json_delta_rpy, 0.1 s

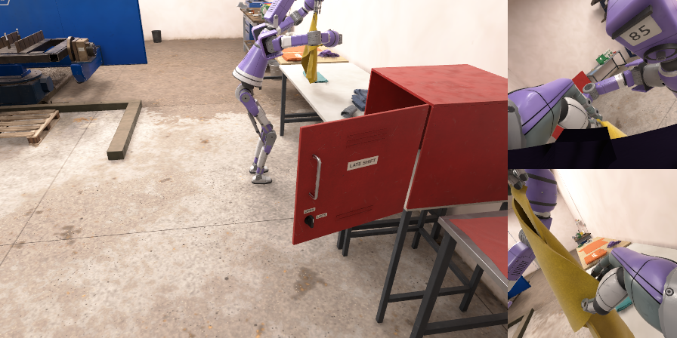R 456 3 1191, -69 57 -45, 58 80 13, 35, tips 15 23 124, 21 73 125, 4 73 125, -12 72 122. L 428 57 1408, -15 -34 -93, 37 85 -37, 0, tips 16 -39 125, 25 -49 125, 4 -47 125, -13 -47 122. Base. Camera -421 -2877 1742, 11 86 -50, 99 -12 0

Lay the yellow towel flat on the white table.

{"right": {"grip": 0.28, "thumb": {"thumb_x": -1.0, "thumb_y": -10.1, "thumb_z": 2.2}, "index": {"index_x": 0.0, "index_y": 2.8, "index_z": 1.0}, "middle": {"middle_x": 0.0, "middle_y": -0.2, "middle_z": 1.0}, "ring": {"ring_x": 0.2, "ring_y": -3.3, "ring_z": 0.0}}}
